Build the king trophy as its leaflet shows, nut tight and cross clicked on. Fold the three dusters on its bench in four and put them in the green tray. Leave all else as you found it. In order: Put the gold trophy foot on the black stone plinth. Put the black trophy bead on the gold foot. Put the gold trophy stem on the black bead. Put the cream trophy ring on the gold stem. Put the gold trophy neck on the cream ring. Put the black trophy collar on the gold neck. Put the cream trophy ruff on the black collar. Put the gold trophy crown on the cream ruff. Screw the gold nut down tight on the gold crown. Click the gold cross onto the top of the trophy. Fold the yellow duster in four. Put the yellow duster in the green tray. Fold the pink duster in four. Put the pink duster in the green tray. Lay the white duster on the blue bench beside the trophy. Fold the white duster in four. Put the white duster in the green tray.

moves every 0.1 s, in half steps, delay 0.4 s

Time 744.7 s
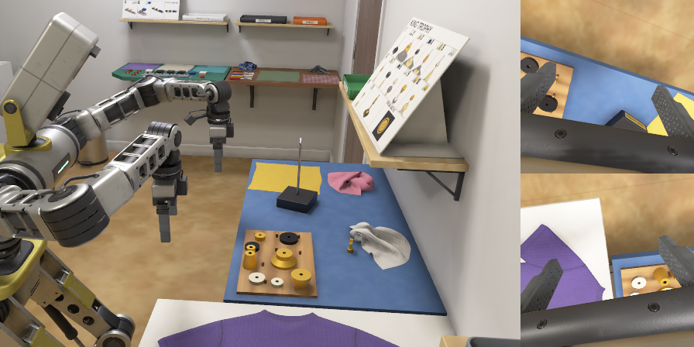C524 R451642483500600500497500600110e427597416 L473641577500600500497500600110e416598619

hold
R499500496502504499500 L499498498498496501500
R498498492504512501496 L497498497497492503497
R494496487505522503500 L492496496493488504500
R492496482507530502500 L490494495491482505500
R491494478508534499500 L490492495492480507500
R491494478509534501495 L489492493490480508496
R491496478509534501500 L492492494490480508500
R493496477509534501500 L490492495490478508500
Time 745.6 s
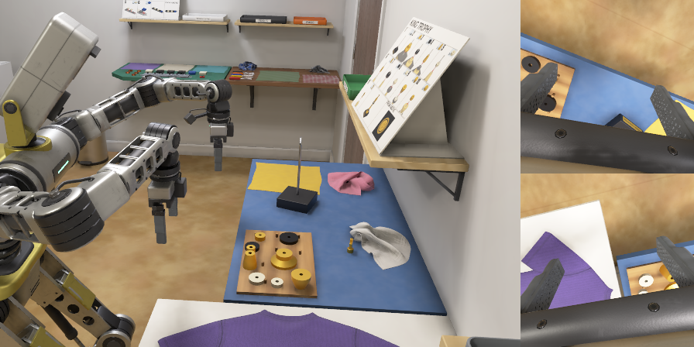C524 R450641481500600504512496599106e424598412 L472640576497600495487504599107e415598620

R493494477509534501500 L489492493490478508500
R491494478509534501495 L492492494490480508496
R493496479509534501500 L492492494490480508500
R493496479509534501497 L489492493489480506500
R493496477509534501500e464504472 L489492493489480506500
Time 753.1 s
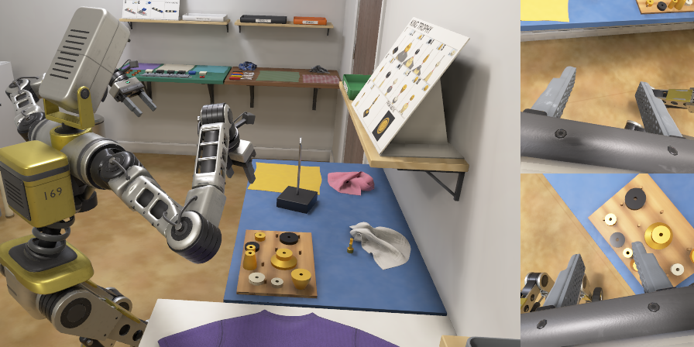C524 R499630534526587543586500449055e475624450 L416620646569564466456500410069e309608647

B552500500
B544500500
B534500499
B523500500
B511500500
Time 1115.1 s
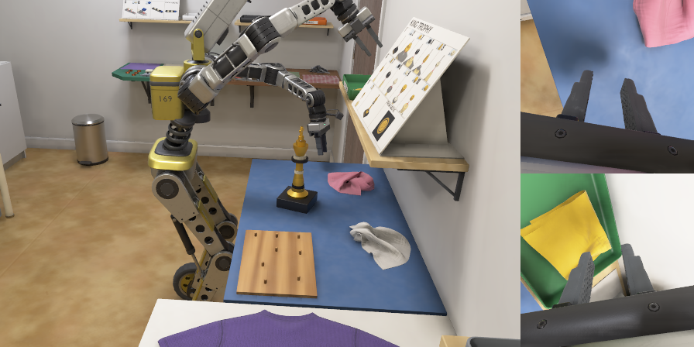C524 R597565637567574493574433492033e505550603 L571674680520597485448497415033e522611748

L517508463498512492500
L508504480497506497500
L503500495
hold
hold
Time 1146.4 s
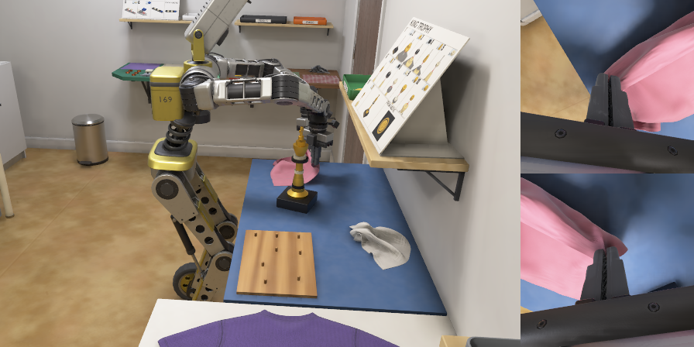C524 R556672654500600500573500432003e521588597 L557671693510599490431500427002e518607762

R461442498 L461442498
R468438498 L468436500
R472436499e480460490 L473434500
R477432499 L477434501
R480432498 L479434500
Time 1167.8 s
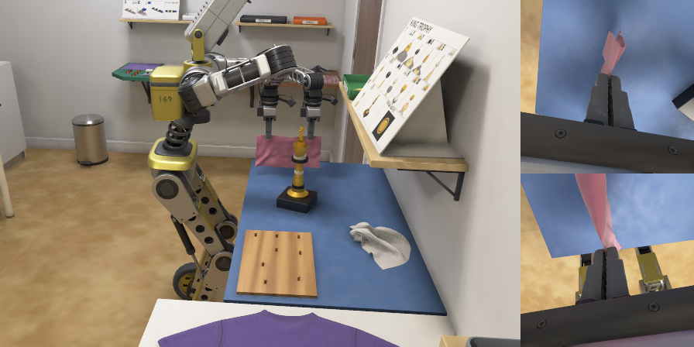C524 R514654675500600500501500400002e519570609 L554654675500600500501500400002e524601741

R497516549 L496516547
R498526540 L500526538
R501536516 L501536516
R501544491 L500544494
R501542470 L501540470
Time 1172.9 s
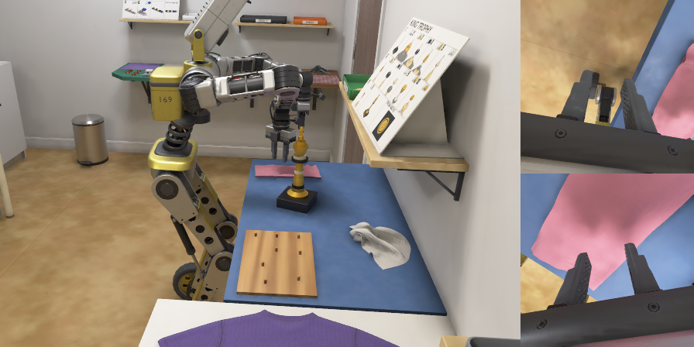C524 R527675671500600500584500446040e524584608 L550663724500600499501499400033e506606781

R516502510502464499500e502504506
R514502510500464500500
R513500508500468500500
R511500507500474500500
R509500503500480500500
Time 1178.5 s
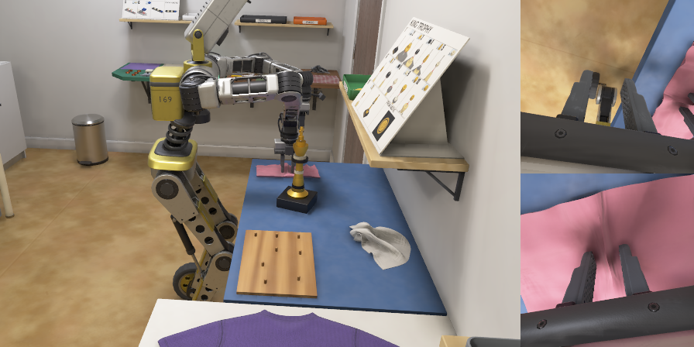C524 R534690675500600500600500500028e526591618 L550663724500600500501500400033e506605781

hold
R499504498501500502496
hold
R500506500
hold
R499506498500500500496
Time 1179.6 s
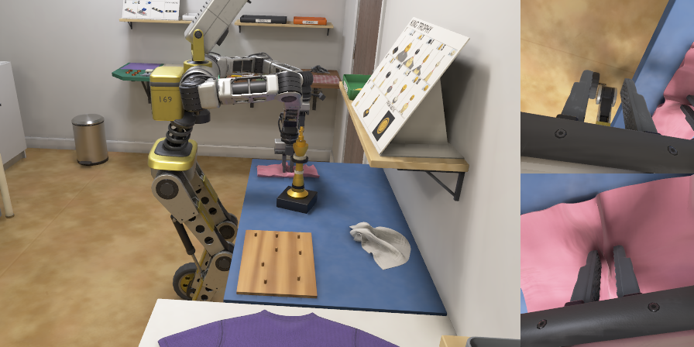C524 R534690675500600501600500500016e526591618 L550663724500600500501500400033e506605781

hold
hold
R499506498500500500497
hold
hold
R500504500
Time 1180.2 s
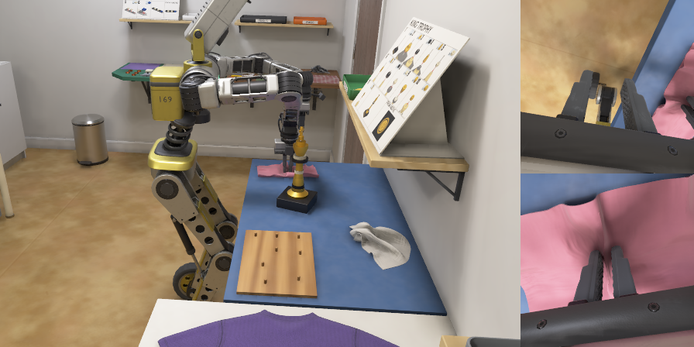C524 R534690675500600500600500500008e526591618 L550663724500600500501500400033e506605781

R499504498500500500497
hold
R499506498500500500505
hold
R497506499499500503495
hold
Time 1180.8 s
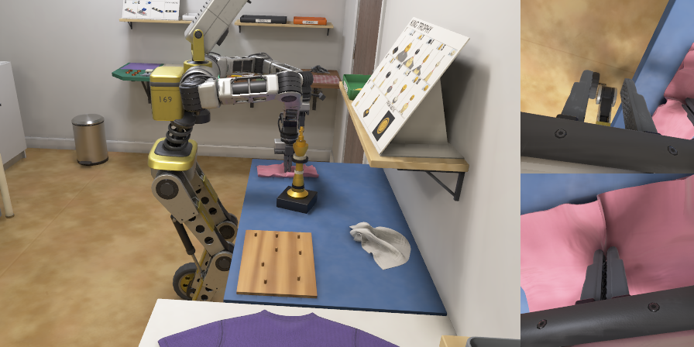C524 R534690675501600500600499500003e526591618 L550663724500600500501500400033e506605781

hold
R499504498500500500500
hold
hold
hold
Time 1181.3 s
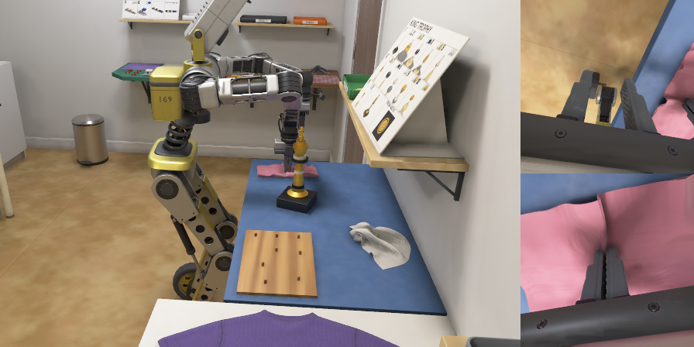C524 R534690675500600500600500500002e526591618 L550663724500600500501500400033e506605781

hold
R500488500
R500472500
R500462500
R500460500
R500460500
R500462500
R500476500
hold
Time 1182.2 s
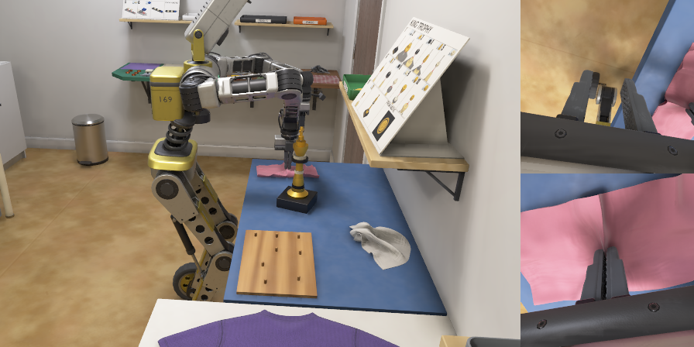C524 R534684675500600500600500500002e525587616 L550663724500600500501500400033e506605781

hold
hold
R500516500
R500532500
R500538500
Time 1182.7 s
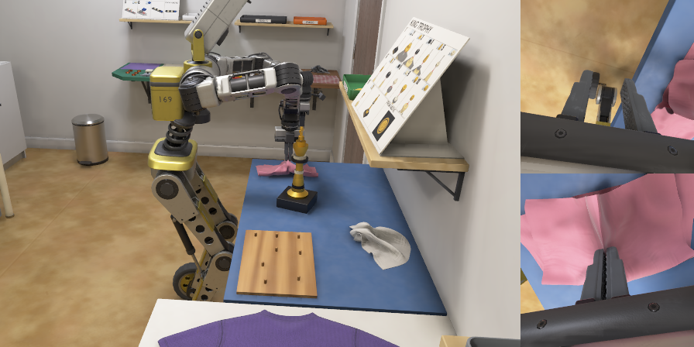C524 R534677675500600500600500500002e524584615 L550663724500600500501500400033e506605781

R500536500
R500536500
R500534500
R500522500
hold
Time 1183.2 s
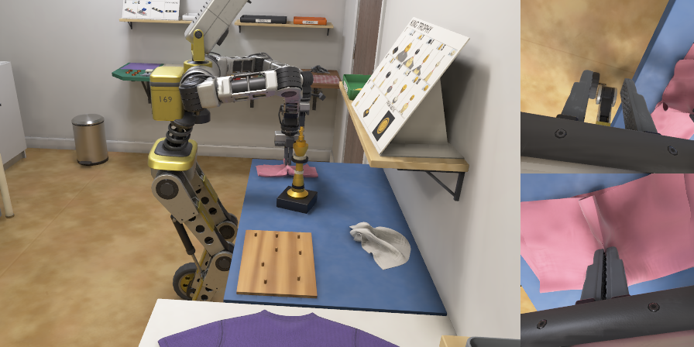C524 R534685675500600500600500500002e525589616 L550663724500600500501500400033e506605781

hold
hold
R500500500
hold
R500502500500500500511
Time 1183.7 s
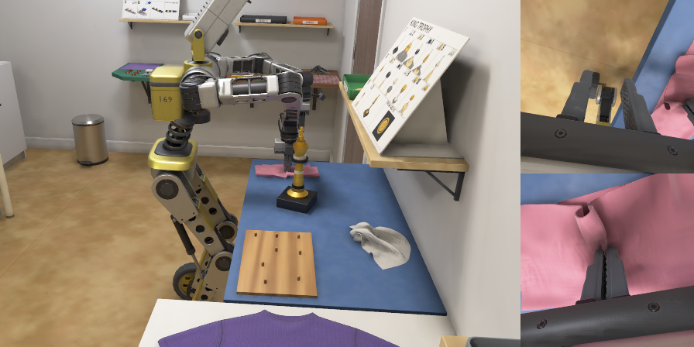C524 R534690675500600500600500500002e526592618 L550663724500600500501500400033e506605781

hold
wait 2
R500500500500500500508
hold
hold
R500502500
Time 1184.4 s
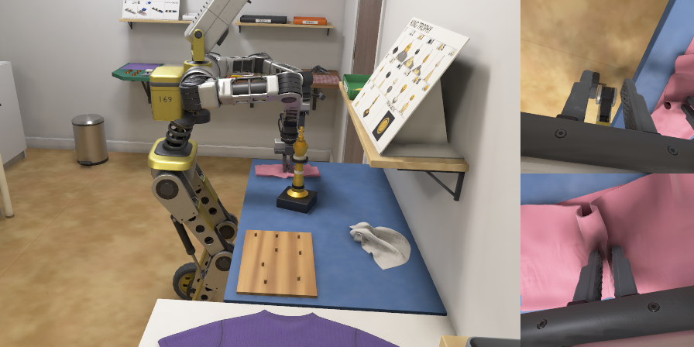C524 R534690675500600500600500500021e526592618 L550663724500600500501500400033e506605781

R500502500500500500508
hold
hold
hold
R500502500500500500508
hold
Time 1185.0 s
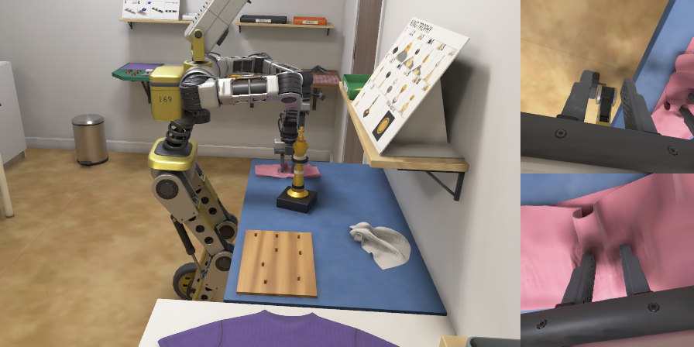C524 R534690675500600500600500500029e526592618 L550663724500600500501500400033e506605781

hold
hold
R500502500500500500509
hold
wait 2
R500502500500500500508
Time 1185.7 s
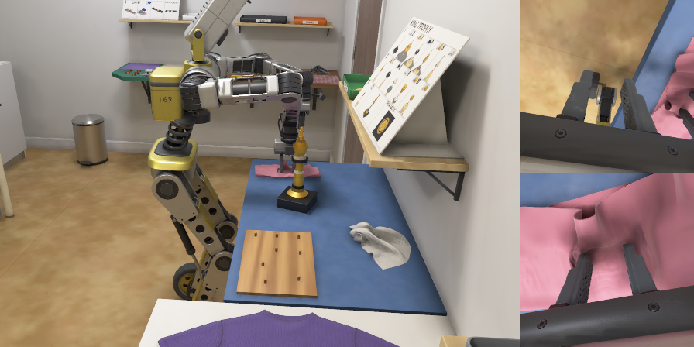C524 R534690675500600500600500500045e526592618 L550663724500600500501500400033e506605781

hold
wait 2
R500500500500500500508
hold
R500502500
hold
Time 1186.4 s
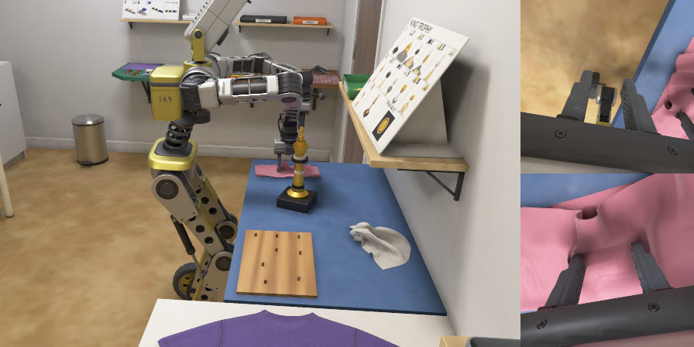C524 R534690675500600500600500500059e526592618 L550663724500600500501500400033e506605781

R500502500500500500510
hold
hold
hold
R500502500500500500508
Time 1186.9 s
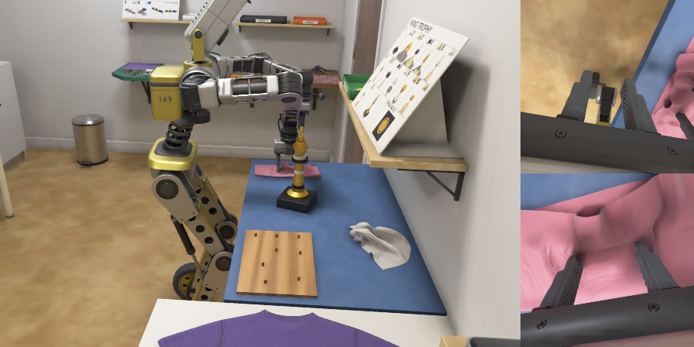C524 R534690675500600500600500500069e526592618 L550663724500600500501500400033e506605781

hold
hold
hold
R500502500500500500508
hold
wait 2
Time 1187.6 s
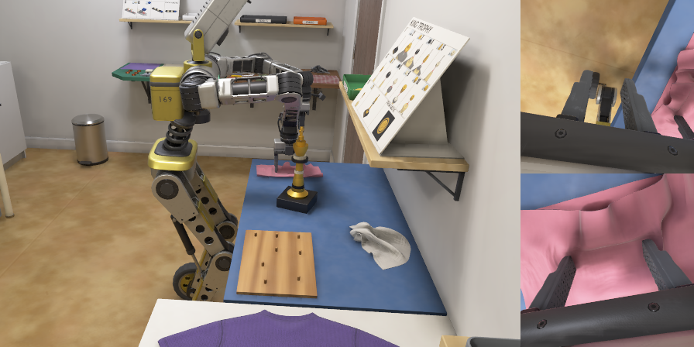C524 R534690675500600500600500500084e526592618 L550663724500600500501500400033e506605781

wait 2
R502490499
R502480499500498500490
R506480504500496500490
R511486507500496500481
R513498506
R509506501500498500500
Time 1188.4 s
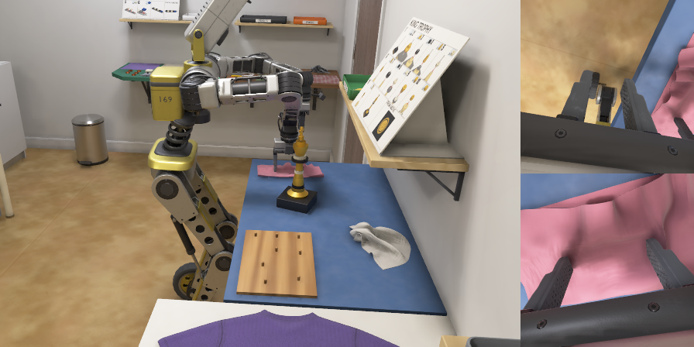C524 R534688675500600500600500501085e526590617 L550663724500600500501500400033e506605781

R504506501
hold
R498502501
hold
hold
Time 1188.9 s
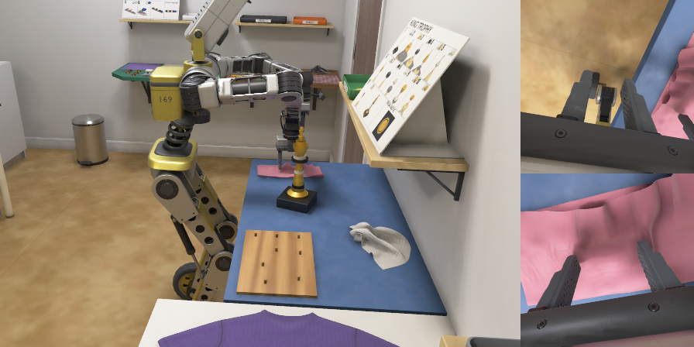C524 R536687676500600500600500503066e526591618 L550663724500600500501500400033e506605781

hold
R500510500
R500518500
hold
R502504499
hold
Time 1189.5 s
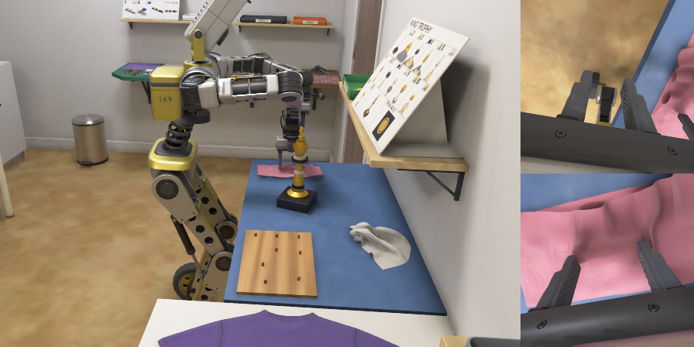C524 R536688676500600500600500503066e526591618 L550663724500600500501500400033e506605781

hold
hold
hold
R500502500
R500506500
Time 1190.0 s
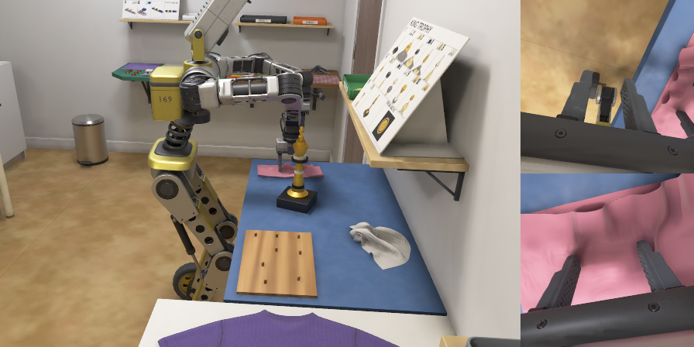C524 R536690676500600500600499503066e526593618 L550663724500600500501500400033e506605781

R500506500
R500508500
hold
R500508500500500500495
hold
R499506498
hold
R499508498500500500495
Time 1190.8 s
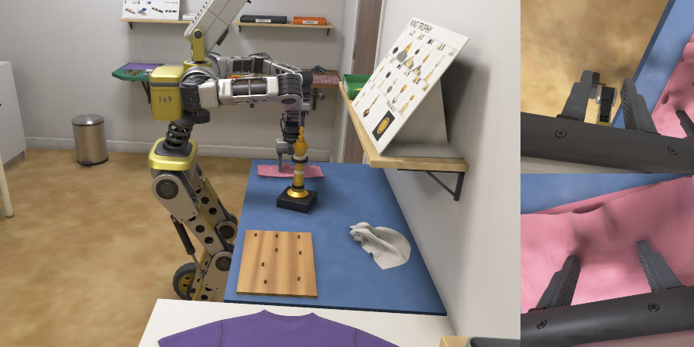C524 R536690676500600500600500503064e526593618 L550663724500600500501500400033e506605781

hold
R499508498498500501495
hold
R500506500500500500496
hold
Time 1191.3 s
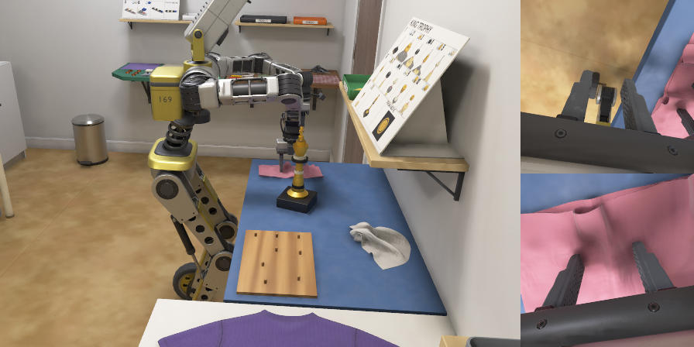C524 R536690676500600500600500503056e526593618 L550663724500600500501500400033e506605781

R497508499500500500495
hold
R499508498500500500495
hold
R499508498500500500496
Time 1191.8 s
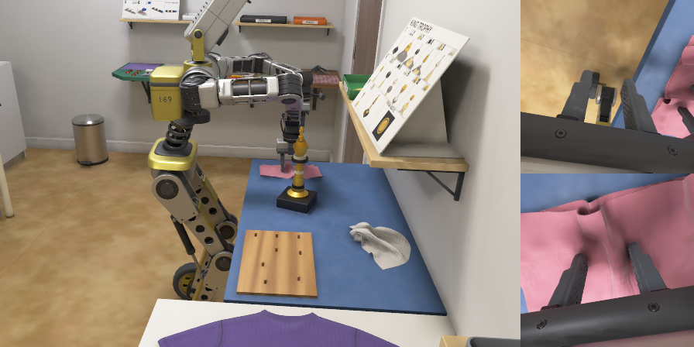C524 R536690676501600500600499503043e526593618 L550663724500600500501500400033e506605781

hold
R499508498498500501494
hold
R499506498500500500496
hold
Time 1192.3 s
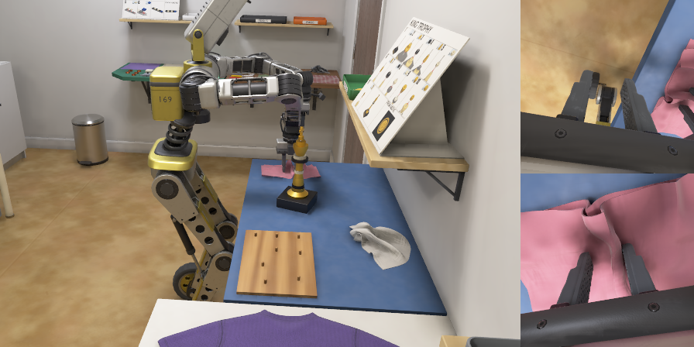C524 R536690676501600500600499503030e526593618 L550663724500600500501500400033e506605781

R499508498500500500494
hold
R499508498500500500496
hold
R499508498498500501494
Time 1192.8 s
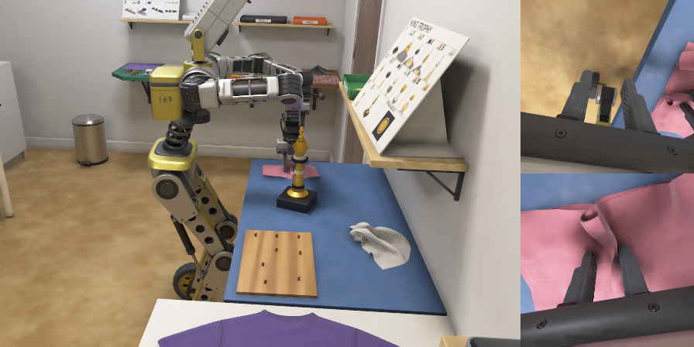C524 R536690676501600500600499503021e526593618 L550663724500600500501500400033e506605781

hold
R499506498501500502497
hold
R500508500500500500496
hold
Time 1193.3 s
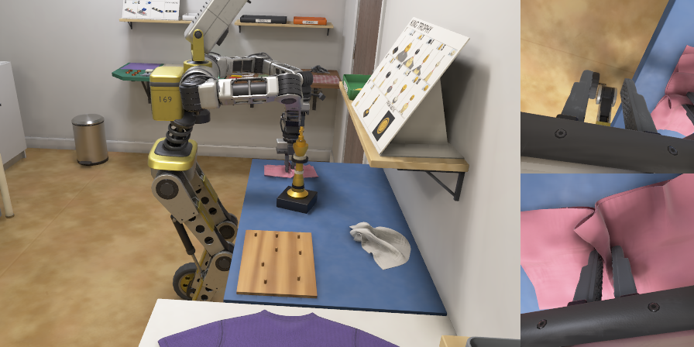C524 R536690676500600500600500503011e526593618 L550663724500600500501500400033e506605781

R497506499
hold
R497508499
hold
hold
hold
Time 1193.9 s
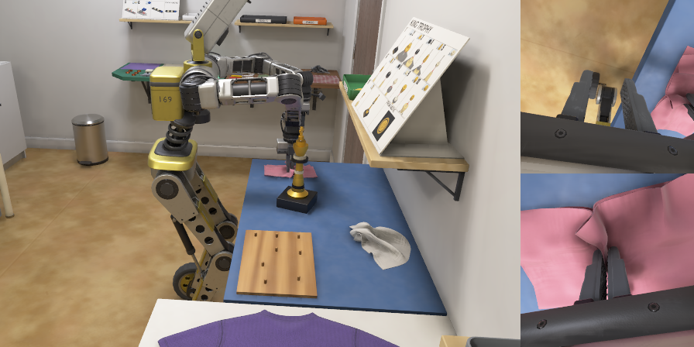C524 R536690676501600500600499503004e526593618 L550663724500600500501500400033e506605781

hold
hold
R497506499
hold
hold
R497508499
hold
hold
hold
hold
hold
R497506499
hold
R497508499
hold
hold
hold
hold
hold
R497506499
hold
R497508499
hold
hold
hold
hold
hold
R497506499
hold
R497508499
hold
hold
hold
hold
hold
R497506499
hold
R497508499
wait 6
R497506499
hold
R497508499
hold
hold
hold
R497504499
R497490499
R498472501
R500460500
R500458500
R500460500
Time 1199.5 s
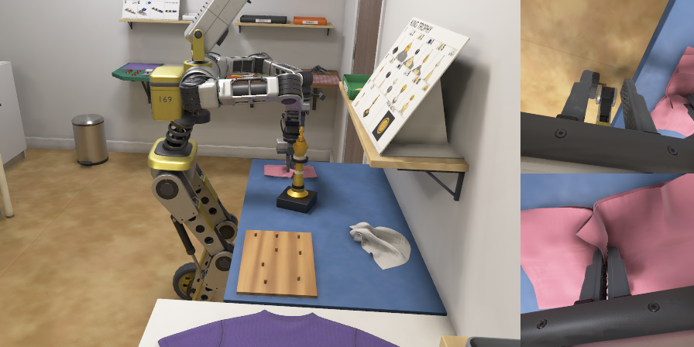C524 R536688676500600500600500503004e526593618 L550663724500600500501500400033e506605781

R500462500
R500476500
hold
hold
hold
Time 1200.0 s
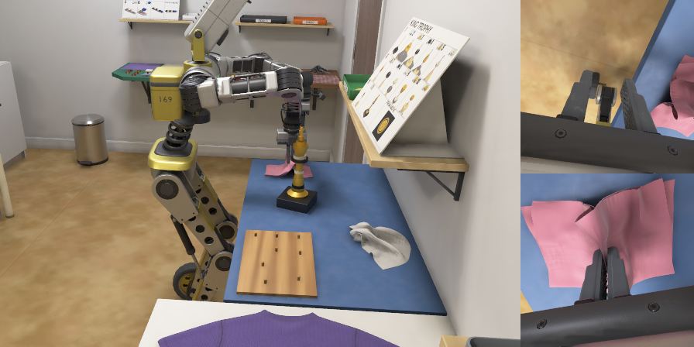C524 R536677676500600500600500503004e525586615 L550663724500600500501500400033e506605781

R498484501
R500462500
R500442500
R500432500
R502426499499500498500
R501426497499500496500e482454491
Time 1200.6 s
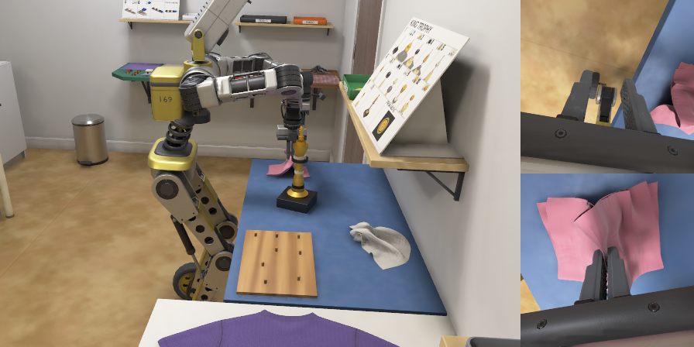C524 R536672676500600500600500503004e524583614 L550663724500600500501500400033e506605781

R503426497498502494500e480452490
R507426496499502492500e479456488
R508426493499502490500
R508426491498502486500
R509426489499504484500
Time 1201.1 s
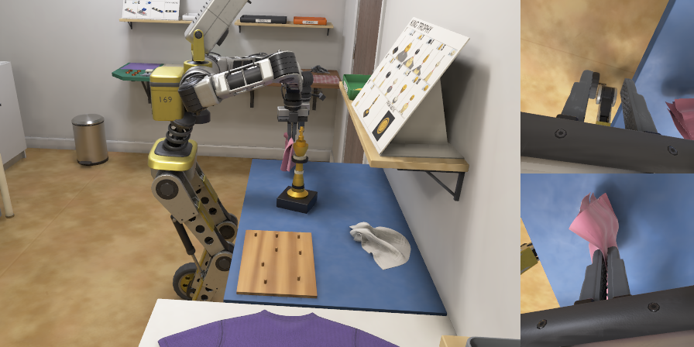C524 R536654675503600500600497502004e520572610 L550663724500600500501500400033e506606781

R509426489499504484500
R511426488498504482500
R511426490498504482500
R511426490498504482500e467460490
R513426487498504482500e465462490
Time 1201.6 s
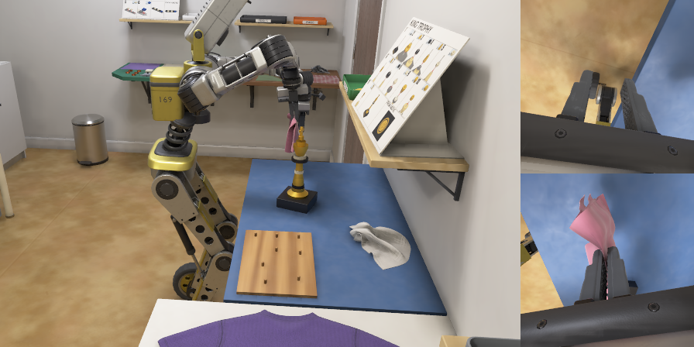C524 R539633673517599499599483500004e513560606 L550663724500600500501500400033e506606781

R515426487498502480500e467466490
R518426486500502479500e469470489
R524428484499504477500
R530430482498504475500
R536430480500504473500
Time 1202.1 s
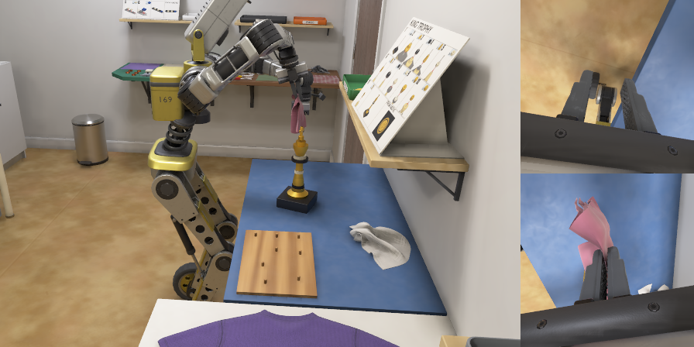C524 R543610669536593496593464497004e504550603 L550663724500600500501500400033e506606781

R539432479499504471500
R543436478498504469500
R547438476498502469500
R543444478499502471500
R537452479498502475500e481490494
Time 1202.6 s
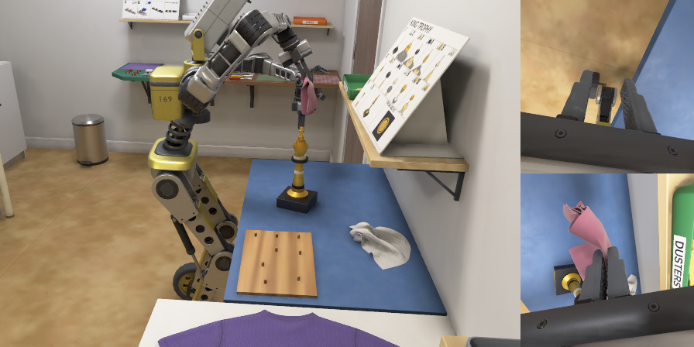C524 R552591664558581494581442494004e497544599 L550663724500600500501500400033e506605781

R529464484498502482500
R520474489499502485500
R513486494
R504494499
R501500502499500498500
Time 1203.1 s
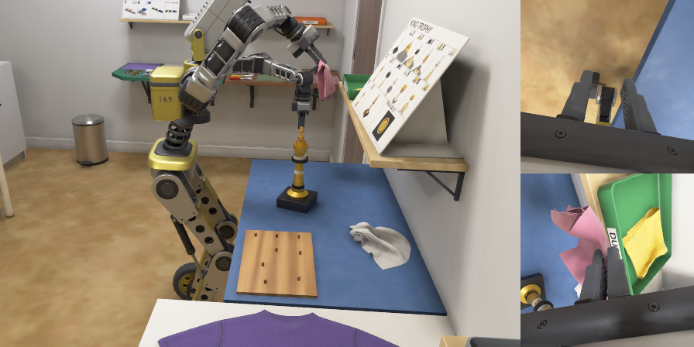C524 R562578659575566492566425494004e492542597 L550663724500600500501500400033e506605781

hold
R500500500
hold
hold
hold
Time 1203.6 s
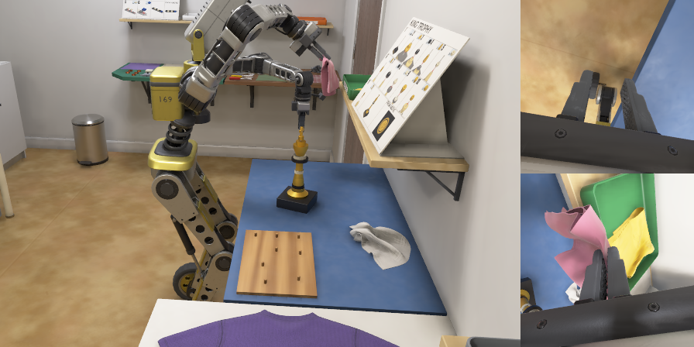C524 R563577658576564491564423493004e492542597 L550663724500600500501500400033e506605781

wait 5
R512502498
R524504496
R537506496
R547506495
R551506494
R551508494
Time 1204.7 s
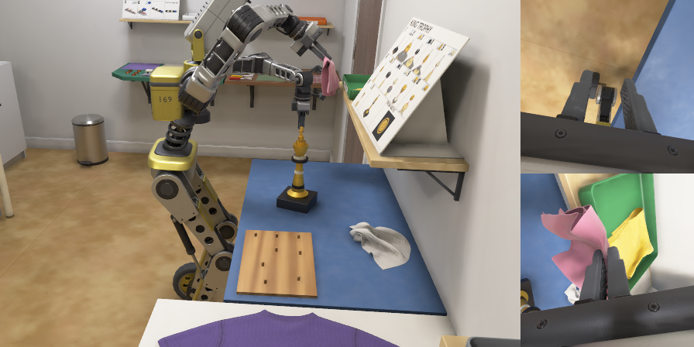C524 R565577658576564491564423493004e493543597 L550663724500600500501500400033e506605781

R549508495501500502500
R547510495501500504500
R547514495501500504500
R547516495502500506500
R547516495501500508500
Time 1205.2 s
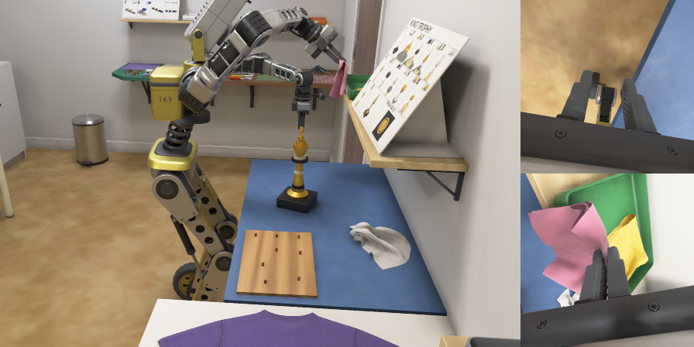C524 R579579656576565491564424493004e499547600 L550663724500600500501500400033e506605781

R547518495501500508500
R545520496501500510500
R542520495502500512500
R543522497502498512500
R542524495502500512500
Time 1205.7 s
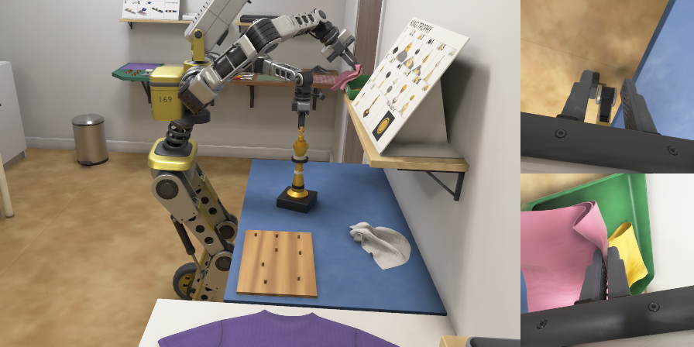C524 R592584655571570492570429492004e506552604 L550663724500600500501500400033e506605781

R537524496502500512500
R530520496502500512500
R525516498501500510500
R518512498501500508500
hold
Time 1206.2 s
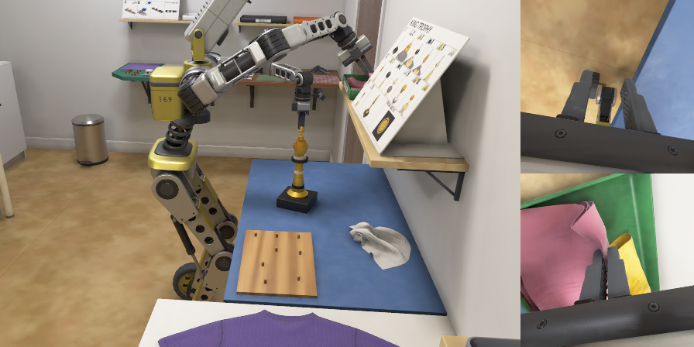C524 R604590654561579494579439491004e514560613 L550663724500600500501500400033e506605781

hold
hold
hold
hold
R508504498
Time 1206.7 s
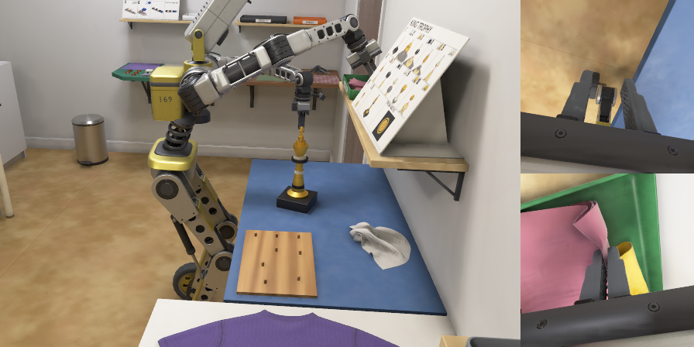C524 R607592653557582494582443491004e517564618 L550663724500600500501500400033e506605781

R515506495
R518504496499500498500
R514500498499500496509
R512500498499500496500
R512500498500500494519
R515500499499500492500
